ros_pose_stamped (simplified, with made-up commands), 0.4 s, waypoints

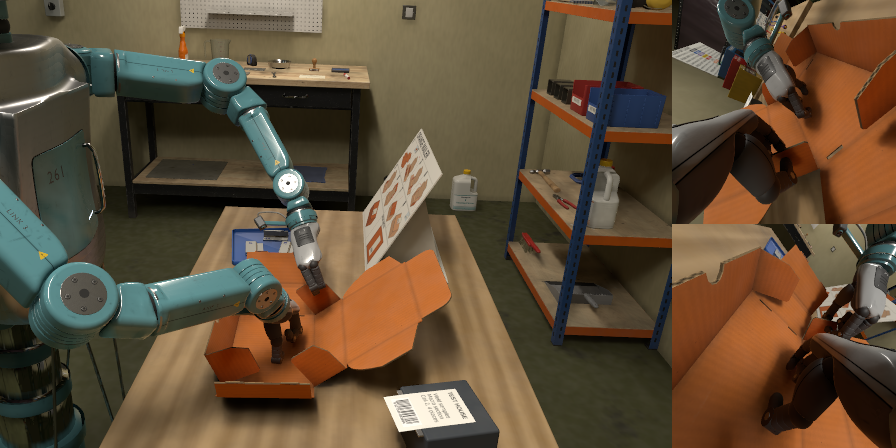R 511 -24 0, 17 -1 -98, 25 97 3, 26, tips 17 18 106, 16 75 108, 6 43 74. L 559 96 60, 31 -1 -95, -18 98 -6, 0, tips 17 -36 106, 20 -50 107, 6 -46 65. Base. Camera 596 -995 657, 0 93 -38, 100 2 4
right_pose: {position: {x: 0.5112, y: -0.0245, z: -0.0005}, orientation: {x: 0.128, y: 0.988, z: 0.006, w: 0.086}}
right_gripper: {position: 0.0259}
right_thumb: {thumb_x: 0.0175, thumb_y: 0.0183, thumb_z: 0.1063}
right_index: {index_x: 0.0162, index_y: 0.0750, index_z: 0.1076}
right_middle: {middle_x: 0.0062, middle_y: 0.0433, middle_z: 0.0745}
left_pose: {position: {x: 0.5591, y: 0.0961, z: 0.0596}, orientation: {x: -0.092, y: 0.984, z: -0.017, w: 0.154}}
left_gripper: {position: 0.0000}
left_thumb: {thumb_x: 0.0167, thumb_y: -0.0357, thumb_z: 0.1064}
left_index: {index_x: 0.0196, index_y: -0.0495, index_z: 0.1069}
left_middle: {middle_x: 0.0062, middle_y: -0.0463, middle_z: 0.0651}
base: {forward: 0.0000, left: 0.0000, turn_left: 0.000}

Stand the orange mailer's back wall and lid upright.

right_pose: {position: {x: 0.5105, y: -0.0276, z: -0.0138}, orientation: {x: 0.126, y: 0.988, z: 0.011, w: 0.086}}
right_gripper: {position: 0.0274}
right_thumb: {thumb_x: 0.0155, thumb_y: 0.0173, thumb_z: 0.1093}
right_index: {index_x: 0.0161, index_y: 0.0757, index_z: 0.1082}
right_middle: {middle_x: 0.0062, middle_y: 0.0440, middle_z: 0.0745}
left_pose: {position: {x: 0.5383, y: 0.0933, z: 0.0487}, orientation: {x: -0.088, y: 0.980, z: -0.017, w: 0.178}}
left_thumb: {thumb_x: 0.0202, thumb_y: -0.0523, thumb_z: 0.0968}
left_index: {index_x: 0.0228, index_y: -0.0371, index_z: 0.0987}
left_middle: {middle_x: 0.0063, middle_y: -0.0449, middle_z: 0.0623}
base: {forward: -0.0001, left: 0.0001, turn_left: 0.000}
